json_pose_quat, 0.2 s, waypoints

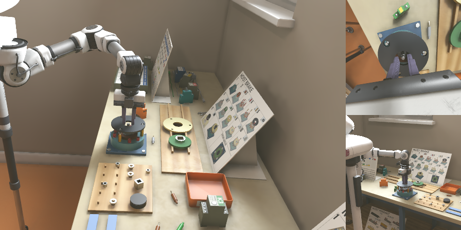R 683 -110 106, 1 0 -100, 100 -4 1, 22. Base. Camera 692 -1167 684, 13 88 -45, 99 -9 11
{"arm": {"position": [0.683, -0.110, 0.106], "rotation": [0.001, 0.722, 0.692, 0.003], "gripper": 0.022}, "base": [0.000, 0.000, 0.000]}

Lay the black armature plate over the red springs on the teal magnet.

{"arm": {"position": [0.684, -0.109, 0.094], "gripper": 0.026}}
